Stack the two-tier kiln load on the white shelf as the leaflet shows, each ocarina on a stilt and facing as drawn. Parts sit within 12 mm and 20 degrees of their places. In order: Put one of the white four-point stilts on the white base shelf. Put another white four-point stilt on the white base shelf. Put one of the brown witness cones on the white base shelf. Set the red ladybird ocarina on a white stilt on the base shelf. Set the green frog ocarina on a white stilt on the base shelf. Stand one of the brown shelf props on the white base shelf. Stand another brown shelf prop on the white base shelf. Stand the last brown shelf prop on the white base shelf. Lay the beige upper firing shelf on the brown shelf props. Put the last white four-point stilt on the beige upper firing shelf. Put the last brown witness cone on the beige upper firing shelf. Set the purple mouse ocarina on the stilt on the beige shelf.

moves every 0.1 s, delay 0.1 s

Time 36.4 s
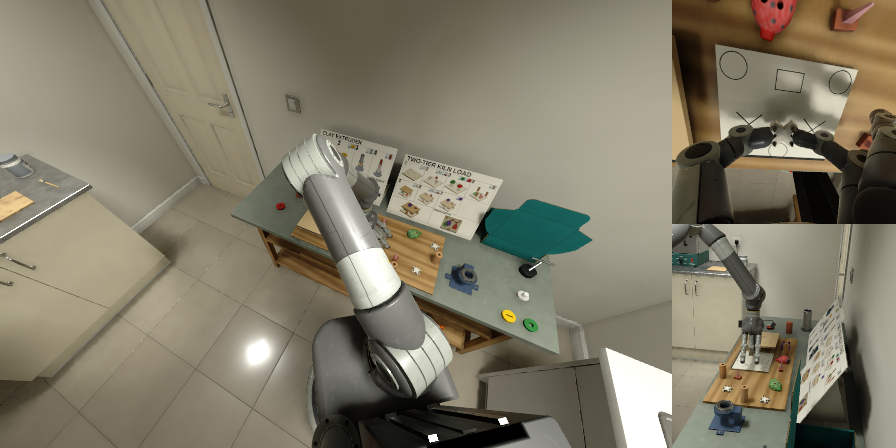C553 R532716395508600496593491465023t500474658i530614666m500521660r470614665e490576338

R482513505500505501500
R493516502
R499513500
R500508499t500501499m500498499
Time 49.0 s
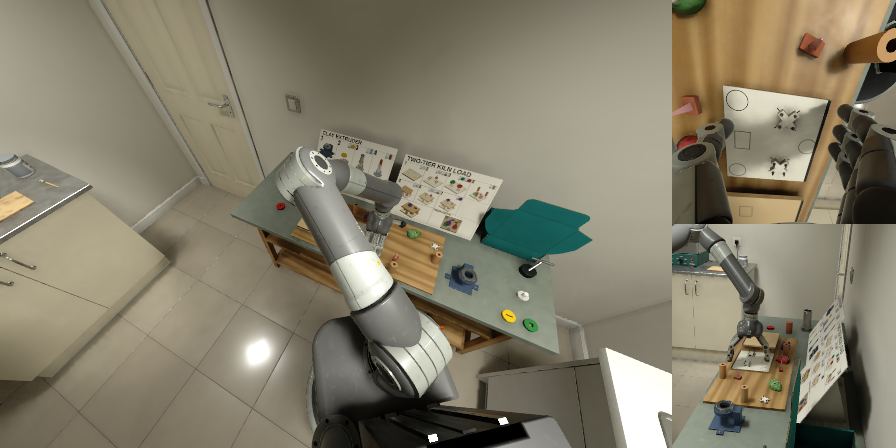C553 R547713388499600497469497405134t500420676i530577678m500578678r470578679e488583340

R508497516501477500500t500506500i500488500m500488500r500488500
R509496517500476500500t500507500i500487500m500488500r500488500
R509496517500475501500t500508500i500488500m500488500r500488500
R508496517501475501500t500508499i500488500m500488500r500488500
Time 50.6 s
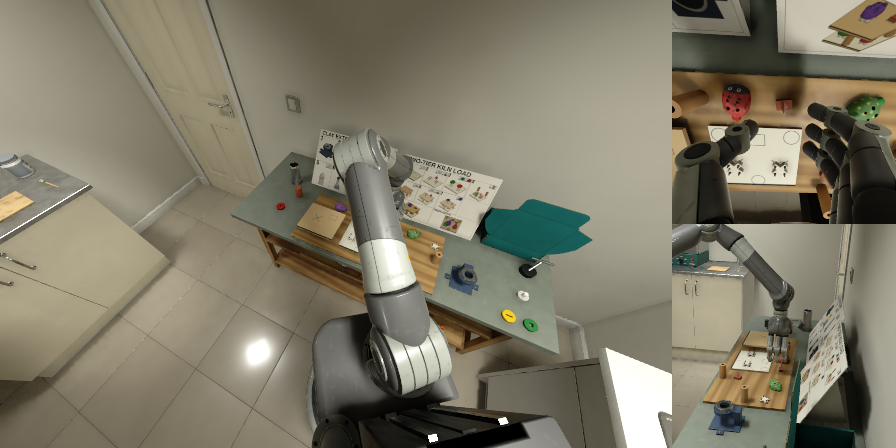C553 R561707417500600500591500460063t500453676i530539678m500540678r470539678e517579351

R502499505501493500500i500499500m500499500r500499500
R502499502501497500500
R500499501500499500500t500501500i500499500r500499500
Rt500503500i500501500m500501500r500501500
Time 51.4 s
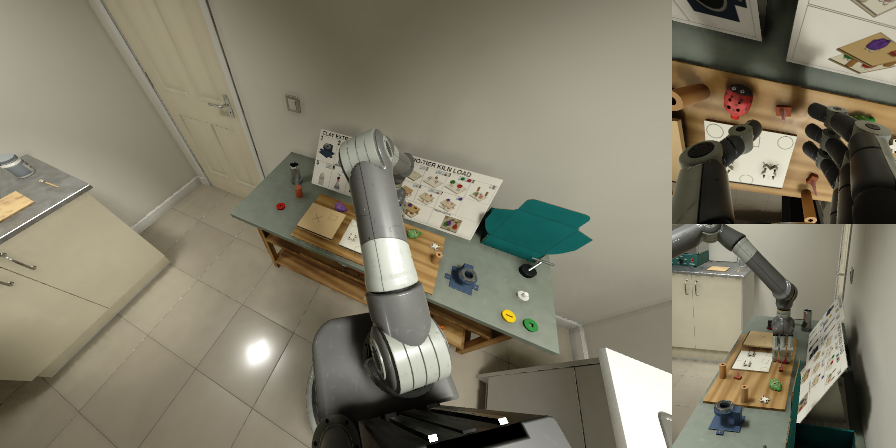C553 R562706420500600500596500471059t500458676i530539678m500540678r470539678e519580352

R500500500500488500500t500502500i500499500m500499500r500499500
R501500500500481500500t500503500i500499500m500499500r500499500e505497499
R501500500500475500500i500499500m500499500r500499500
R500500500500472500500t500503500
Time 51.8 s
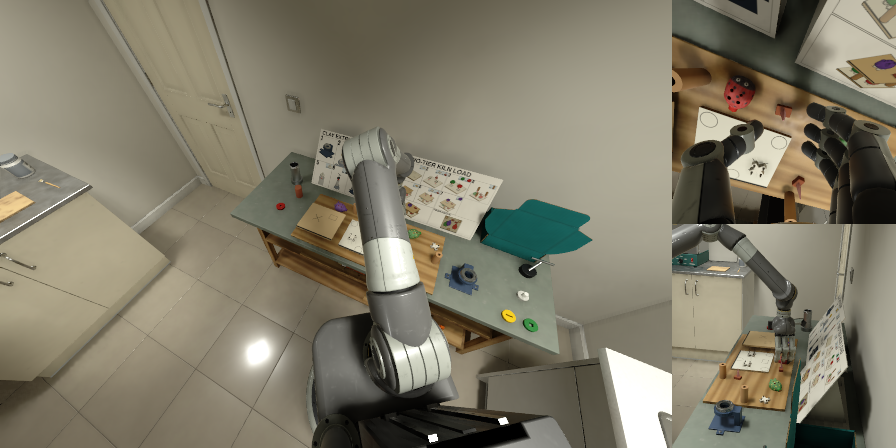C553 R563706420500600500600500494055t500460676i530538678m500538678r470538678e521579352

R500500500500469500500i500497500m500497500r500497500
R500500500500468500500t500503500i500499500m500499500r500499500
R500500500500469500500t500502500i500498500m500498500r500498500
R500500500500469500500
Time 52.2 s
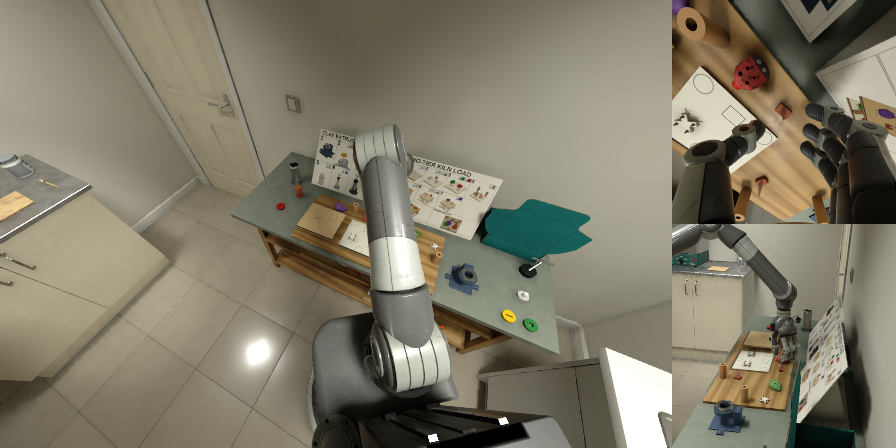C553 R563706420501600500591500541050t500463676i530536678m500536678r470536678e526576351

R500499500500469501500
R500499500500469501500m500499500
R500500501500469500500
R500500500500472500500
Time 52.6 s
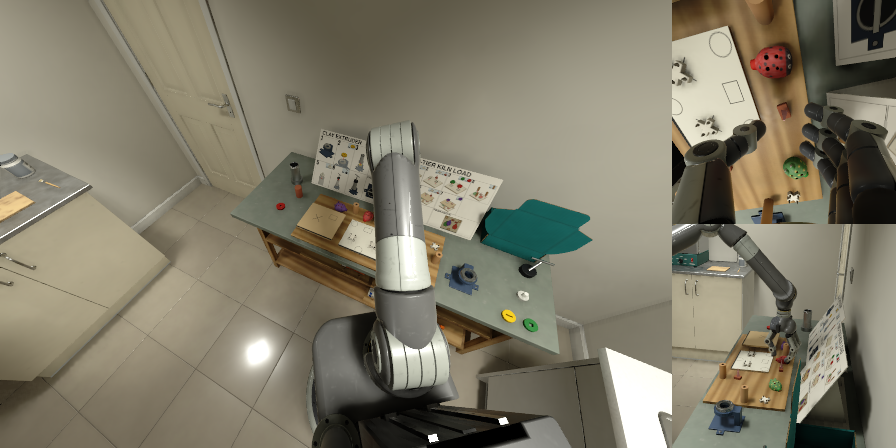C553 R562706420500600500561500579048t500463676i530535678m500535678r470535678e532573350

R500500500500477500500
R500500500500484500500
R500500500500489500500
hold
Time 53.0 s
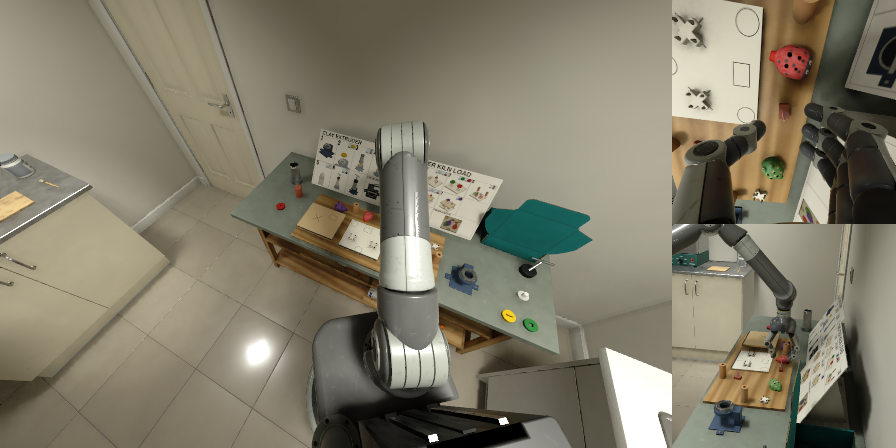C553 R563706420500600500533500594048t500463676i530535678m500535678r470535678e537572350

R501500500500499500500
hold
R500500500
hold
hold
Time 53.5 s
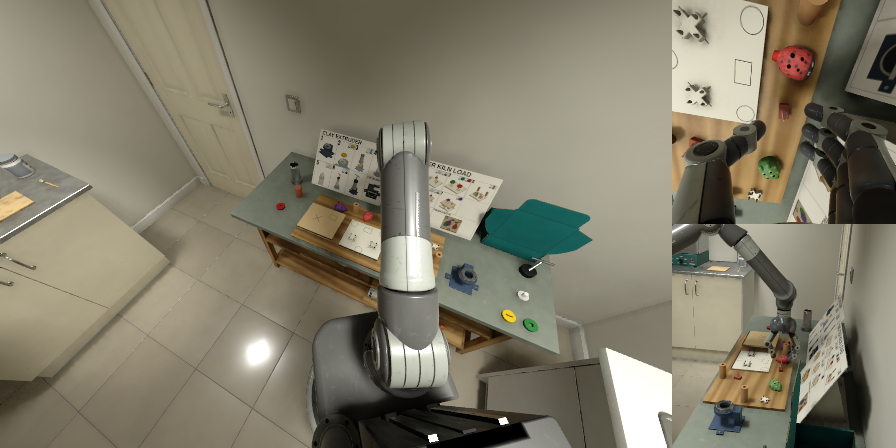C553 R563706420500600500530500595048t500463676i530535678m500535678r470535678e537572350

hold
R500511500500501500500t500506500i500495500m500495500r500495500
R499523500500502500500
R499530500500502500500i500495500m500495500r500495500
R499529500t500503499i500499500m500499500r500499500
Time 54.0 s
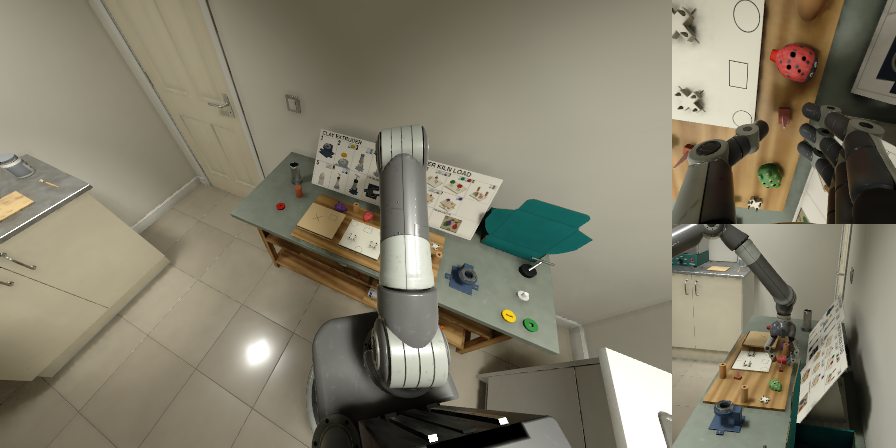C553 R562713420500600500532500595040t500468676i530531678m500531678r470531678e538575351

R499521499500501500500t500503499i500499500m500499500r500499500
R500513500t500501500i500498500m500498500r500498500
R500506500
hold
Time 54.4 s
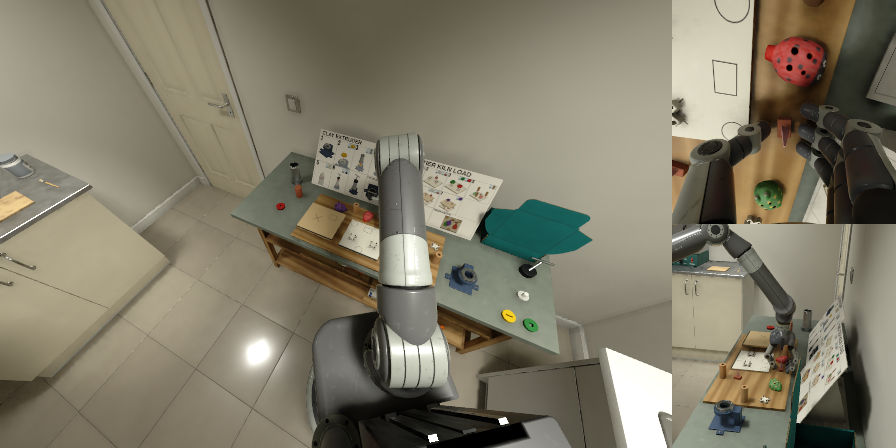C553 R562721420500600500533500594035t500470676i530529678m500529678r470529678e538582355

hold
Rt500504500i500496500m500496500r500496500
Rt500512500i500488500m500488500r500488500
Ri500488500m500488500r500488500
Rt500505500i500496500m500496500r500497500
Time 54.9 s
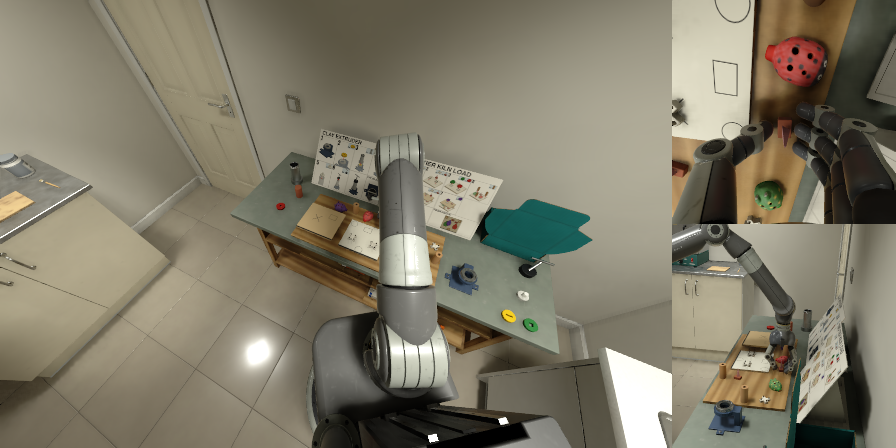C553 R562721420500600500533500594023t500476676i530522678m500522678r470521678e538582355

Rt500502499i500499499m500499499r500499499
hold
Rt500503499i500498500m500497499r500498500
hold
hold
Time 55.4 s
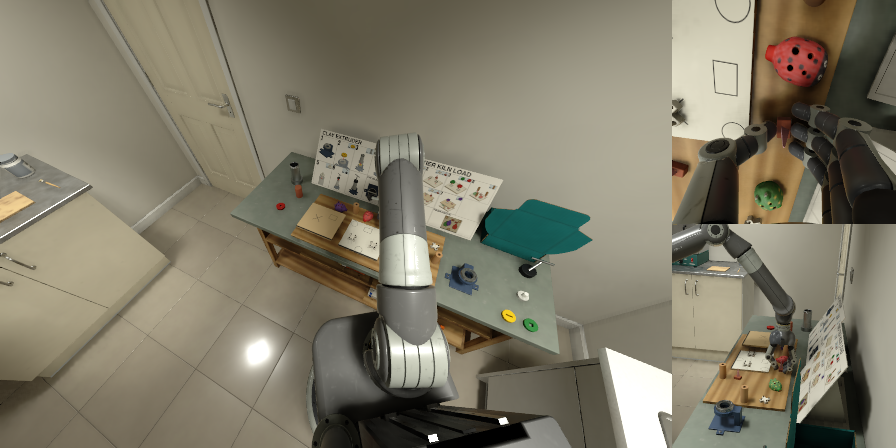C553 R562721420500600500533500594018t500478676i530518677m500519678r470518678e538582355

hold
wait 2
R500499500
R500492500
R500483500
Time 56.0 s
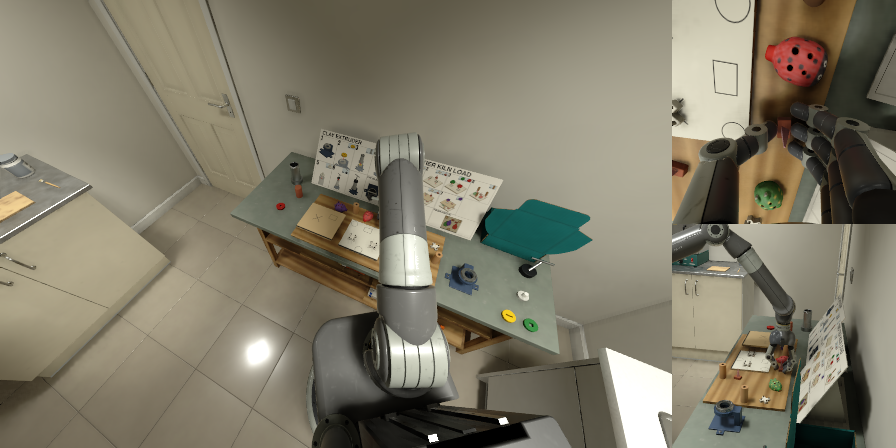C553 R562721420500600500533500594017t500479676i530517678m500519678r470517678e538582355

R500477500
R500478500
R500487500
R500496500
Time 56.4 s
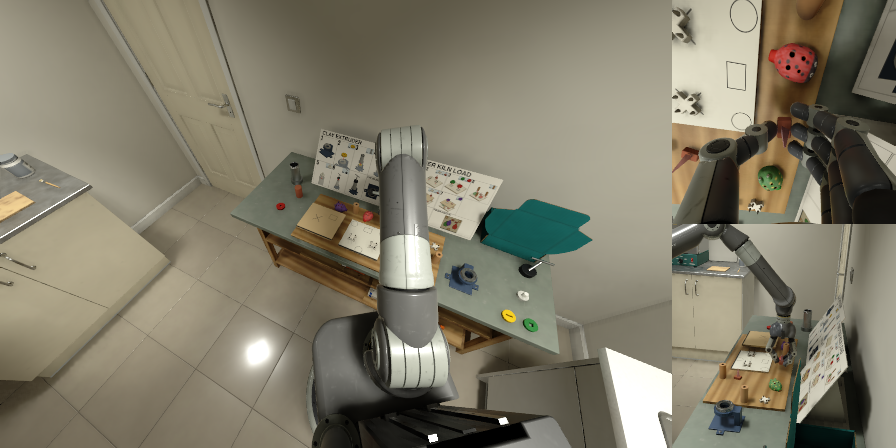C553 R562712420500600500533500594017t500479676i530517678m500519678r470517678e537576352

hold
hold
R499500499500506500500
R497500498500514500500
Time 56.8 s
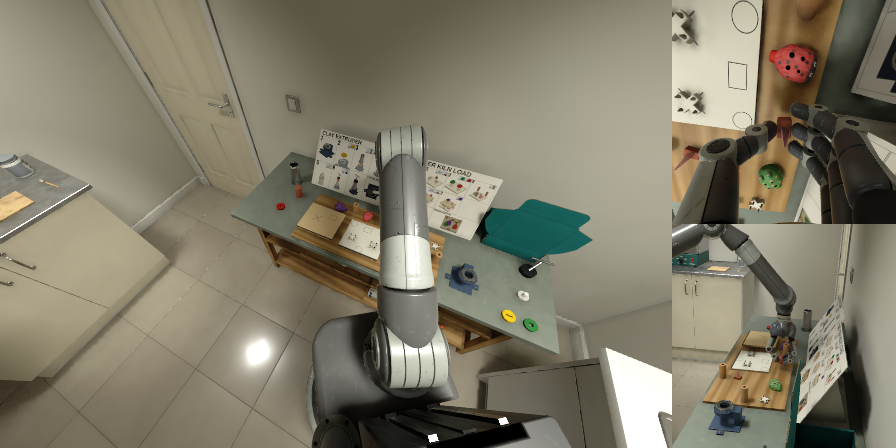C553 R562712420500600500534500594017t500479676i530517678m500519678r470517678e537576352

R495500497500522500500
R493500496500527500500e481501500
R493500496500531500500
R492500495500533500500
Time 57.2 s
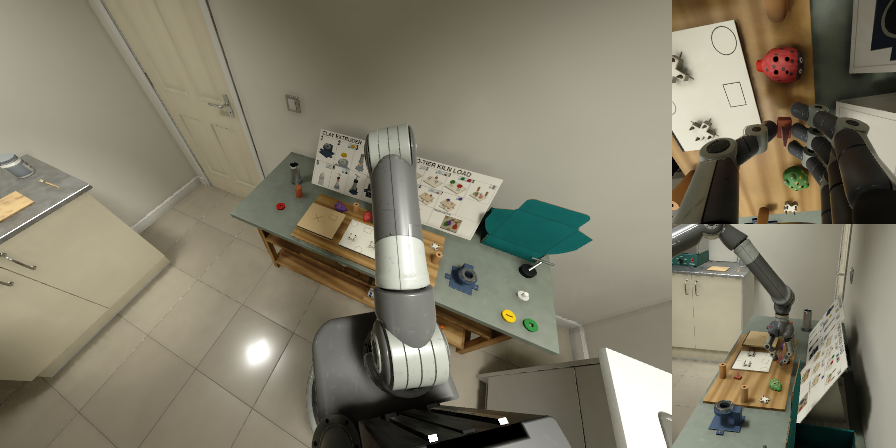C553 R560712419500600500565500576017t500479676i530517678m500519678r470517678e532576352

R492500495500534500500
R492500495500534500500
R492500495500534500500
R492500496500534499500
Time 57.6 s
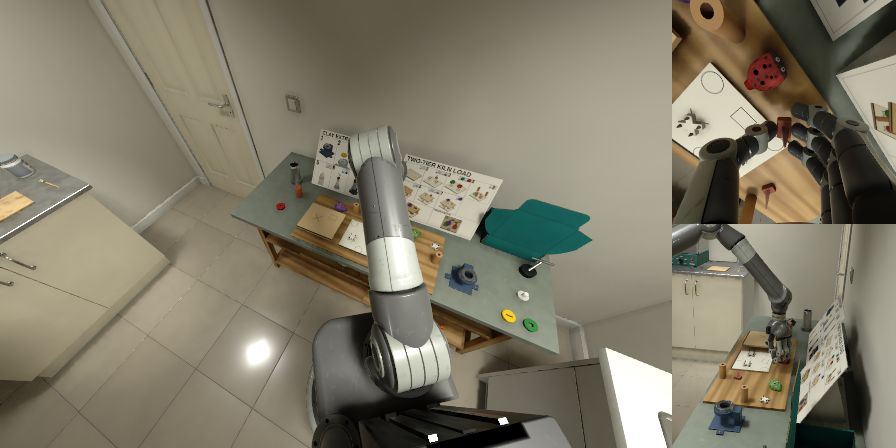C553 R556712416500600500595500532017t500479676i530517678m500519678r470517678e524576351

R492500496500534499500
R492500495500533500500
R492500495500533500500
R492500496500534500500
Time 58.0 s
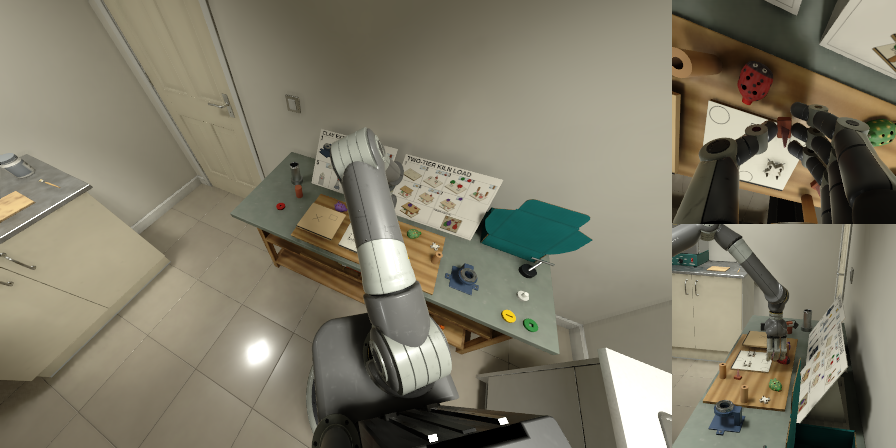C553 R553712414500600500598500480017t500479676i530517678m500519678r470517678e515578350

R492500495500534500500
R492500495500534500500
R493500496500534500500
R492500495499534500500
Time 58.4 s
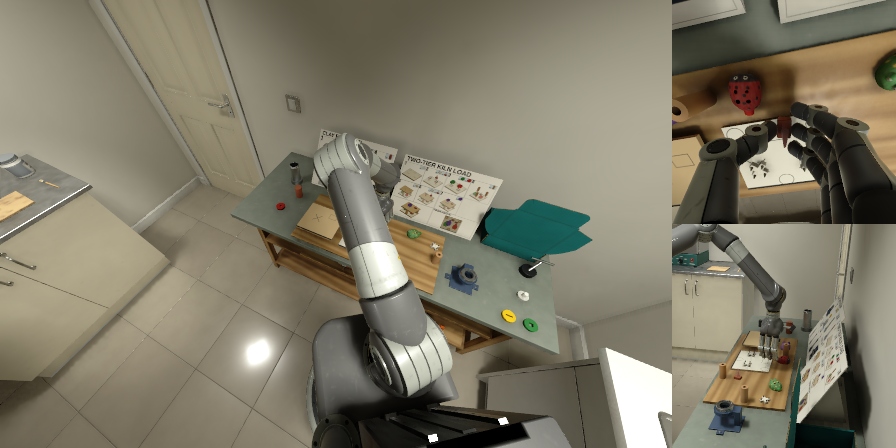C553 R549712413500600500574500433017t500479676i530517678m500519678r470517678e506581349

R492500495500534500500
R492500496500533500500
R492501495500533500500
R493502496500534500500
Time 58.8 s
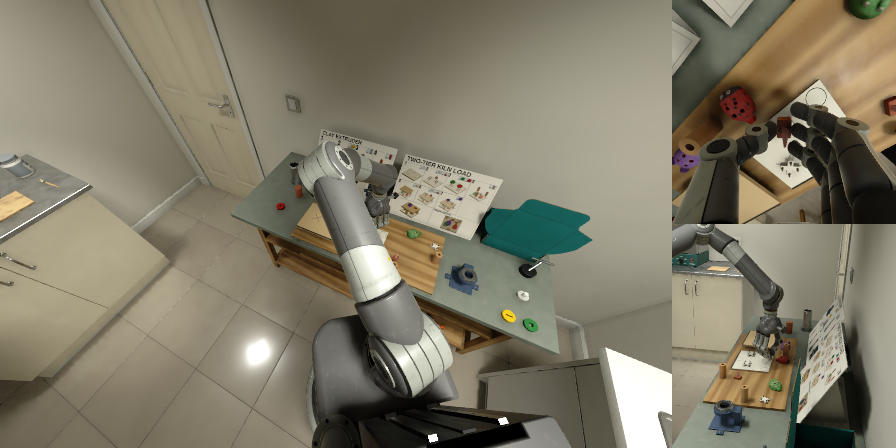C553 R546712411500600500530500404017t500479676i530517678m500519678r470517678e498585347

R493504496500534500500
R493504496500533500500
R494505496500530500500
R496506497500526500500
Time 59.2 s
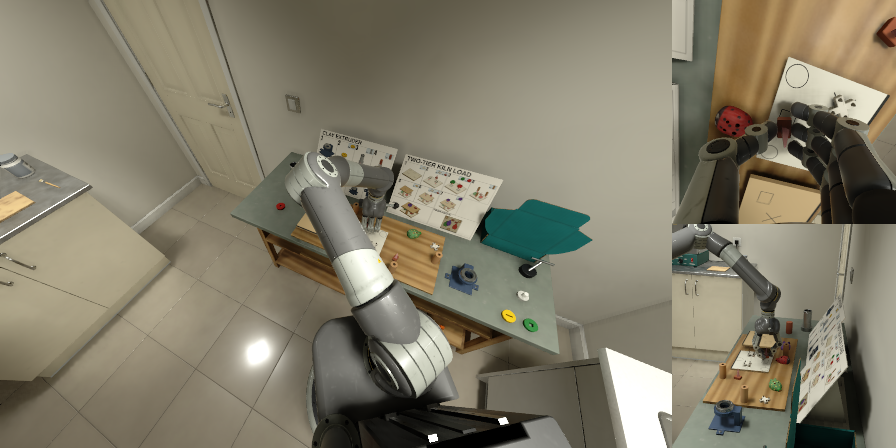C553 R542713409500600500478500402017t500479676i530517678m500519678r470517678e490590345

R498510498499516500500e491515500
R499513500500507500500
R499512500
R500508499500501500500t500501500
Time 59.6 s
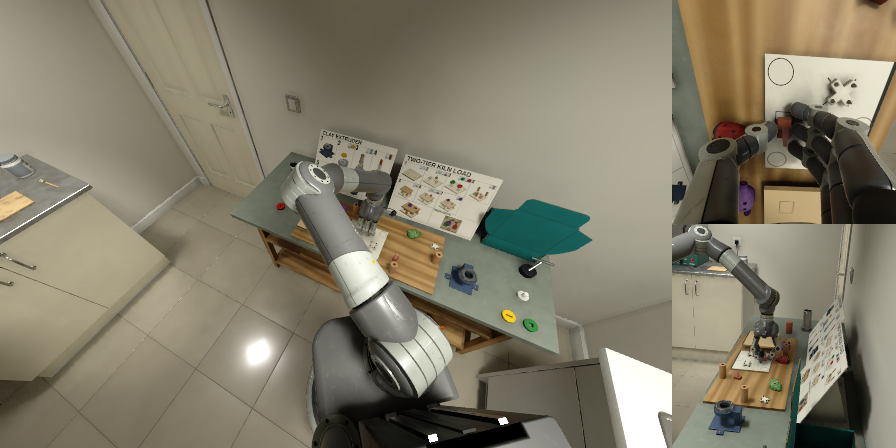C553 R541718408500600500458500409017t500479676i530517678m500519678r470517678e486596345

Rm500499500
R500501500t500499500i500501500m500501500r500501500
Rt500498500i500503500m500502500r500503500
Rt500496500i500504500m500504500r500504500
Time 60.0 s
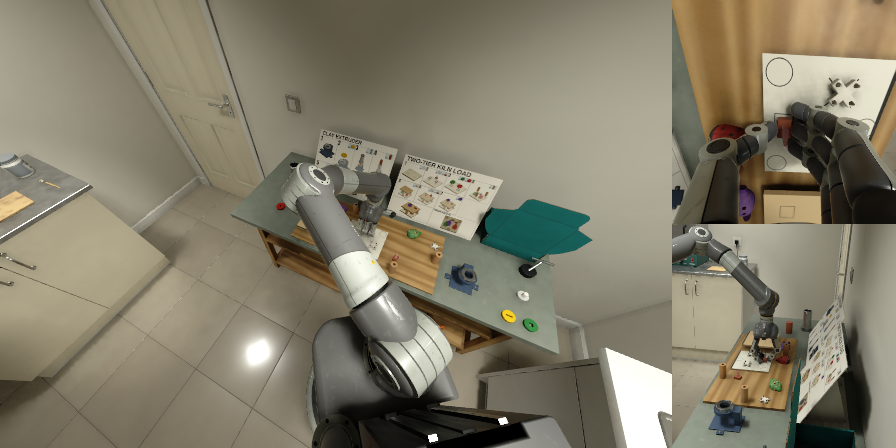C553 R541719408500600500457500410018t500479676i530517678m500520678r470517678e486597345

Rt500494500i500505500m500505500r500505500
Rt500489500i500509500m500509500r500509500
Rt500489500i500508500m500510500
Rt500490500i500507500m500509500r500507500
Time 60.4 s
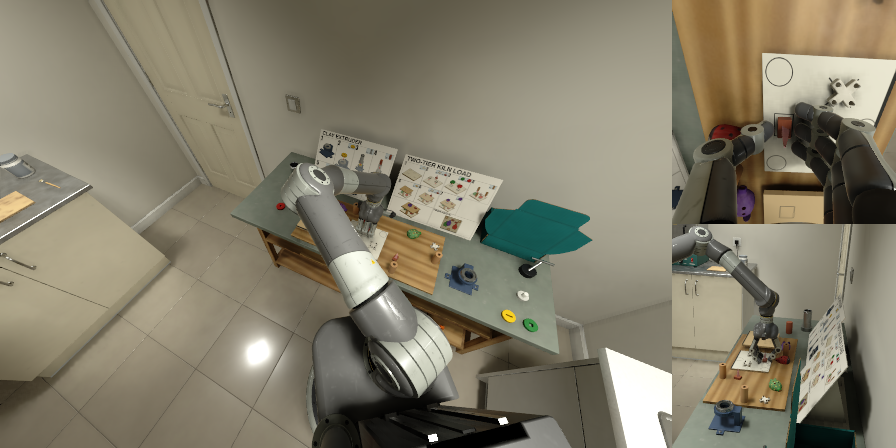C553 R541719408500600500457500410030t500473675i530524678m500526678r470524678e486597345

Rt500496500r500505500
R500499500t500501500i500503500
R500491500t500503501i500502501r500503501
R500483500i500500501m500497500r500500501
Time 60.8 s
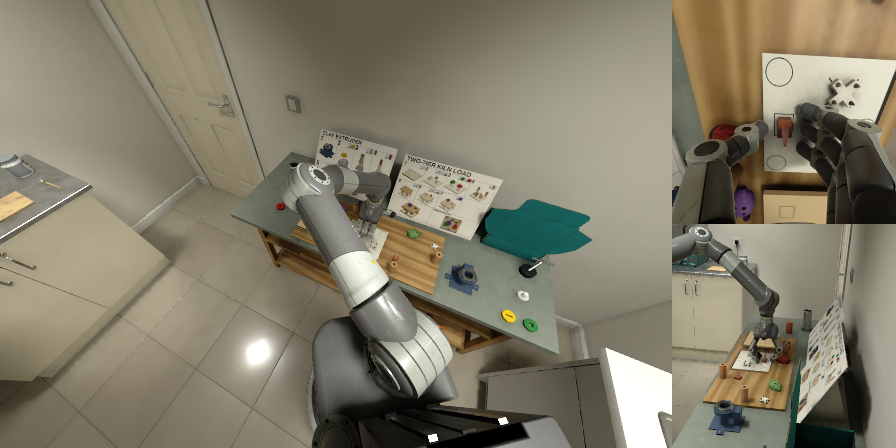C553 R541719408500600500457500410042t500467675i530529678m500533678r470530678e486597345

R500481500i500499500m500496500r500498500
R500485500t500501500
R500491500m500497501
hold
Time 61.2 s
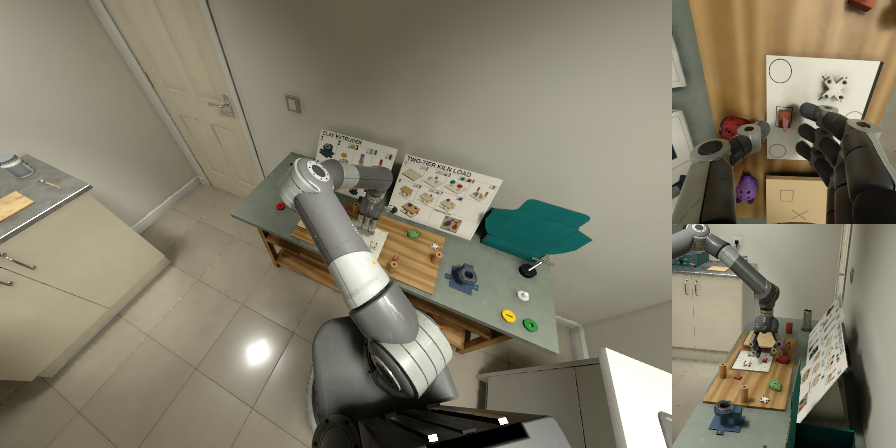C553 R541712408500600500457500410037t500469676i530528678m500529678r470529678e486593344

Rm500499500
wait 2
Rt500491503i500513503m500509503r500513503
Rt500471506i500545504m500529505r500545504
Rt500451504i500577491m500549503r500577491
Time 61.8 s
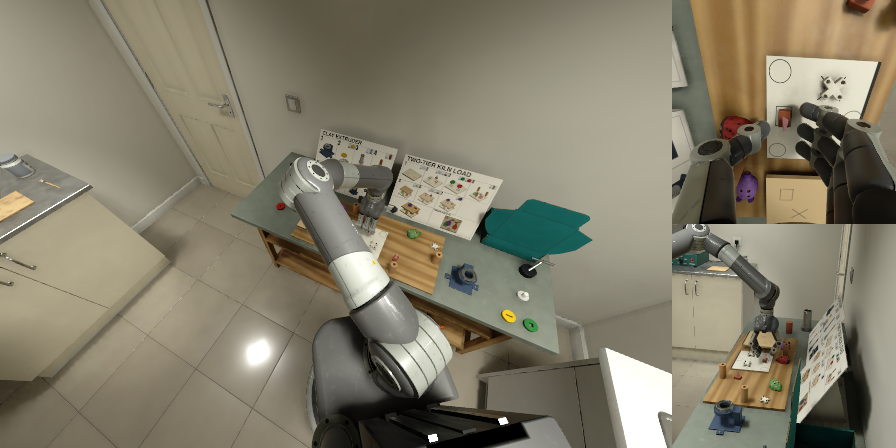C553 R541711408500600500457500410038t500468677i530531679m500530679r470531679e486592343

Rt500447497i500572482m500550497r500572482
Rt500464495m500536495
Rm500518495
Rt500489496i500514490r500514489
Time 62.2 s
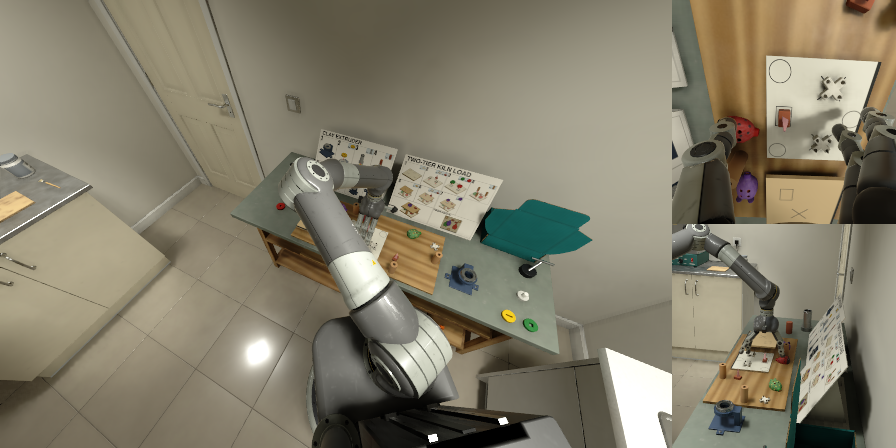C553 R541711408500600500457500410144t500416679i530610668m500584680r470610668e486592343

Rt500494497i500511492
R500499500500499500500t500501498m500496500
R501497501500496500500t500511499m500488500
R501495503500493500500t500511500m500488500
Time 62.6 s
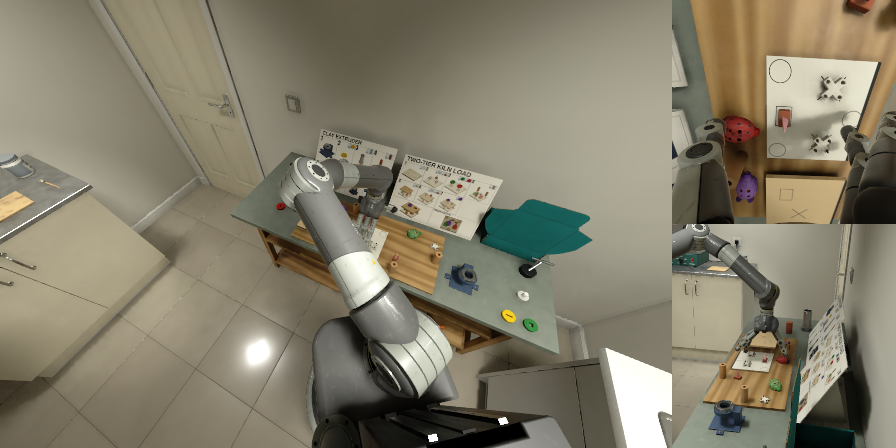C553 R541711408500600500458500409152t500409676i530624658m500589678r470623658e486592343

R500492506500489500500t500511499m500489499
R500490508500485500500t500508500m500489500
R501491509500483500500t500507500m500488500
R502492512500482500500t500506500m500488500
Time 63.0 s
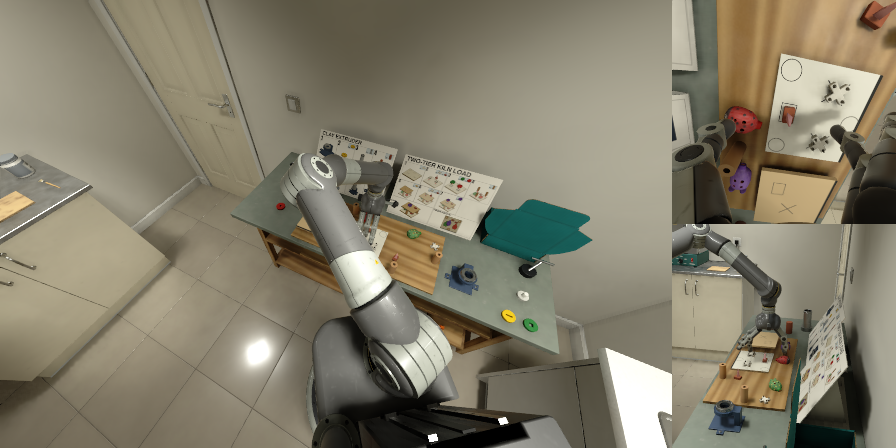C553 R542708410500600500474500404128t500422676i530625657m500574678r470624657e488589344

R502495514500482500500t500506500m500488500
R501497514500482500500t500507499m500488500
R501499514499482500500t500508499m500488500
R502499515500482500500t500509500m500495500
